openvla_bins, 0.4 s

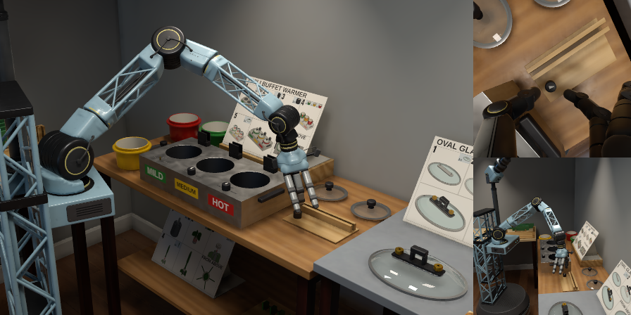R 210 130 2196, 20 91 37, 15 34 -93, 43, tips 0 -34 176, 30 125 157, 0 32 178, -30 125 157. Base. Camera 1066, 0 -92 -39

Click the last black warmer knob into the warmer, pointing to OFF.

128 137 131 128 128 128 72 128 128 128 128 128 128 128 128 128 128 128 128 128 128 128
